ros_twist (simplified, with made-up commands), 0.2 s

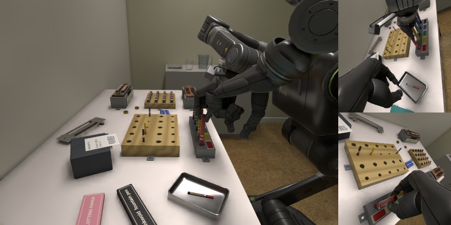R 411 59 143, 0 1 -100, 61 -79 0, 3, tips 15 35 124, 16 59 125, 7 45 63, -11 43 56, -22 41 51. L 387 298 224, 0 0 -100, -58 81 0, 5, tips 16 -32 124, 16 -62 125, 7 -43 75, -10 -40 66, -22 -39 60. Base. Camera 522 641 402, 1 -92 -39, -100 -1 1

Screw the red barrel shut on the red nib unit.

right_twist: {linear: {x: -0.005, y: 0.004, z: 0.000}, angular: {x: -0.02, y: 0.03, z: -1.36}}
right_gripper: {position: 0.000}
right_thumb: {thumb_x: -0.002, thumb_y: -0.020, thumb_z: 0.008}
right_index: {index_x: -0.004, index_y: 0.016, index_z: 0.007}
right_middle: {middle_x: 0.000, middle_y: 0.000, middle_z: 0.000}
right_ring: {ring_x: 0.000, ring_y: 0.000, ring_z: 0.000}
right_little: {little_x: 0.000, little_y: 0.000, little_z: 0.000}
left_twist: {linear: {x: -0.002, y: 0.001, z: 0.001}, angular: {x: 0.00, y: 0.00, z: 0.00}}
left_gripper: {position: 0.006}
left_thumb: {thumb_x: 0.000, thumb_y: 0.000, thumb_z: 0.000}
left_index: {index_x: 0.000, index_y: 0.000, index_z: 0.000}
left_middle: {middle_x: 0.000, middle_y: 0.000, middle_z: 0.000}
left_ring: {ring_x: 0.000, ring_y: 0.000, ring_z: 0.000}
left_little: {little_x: 0.000, little_y: 0.000, little_z: 0.000}
cmd_vel: {linear: {x: 0.000, y: 0.000}, angular: {z: 0.00}}
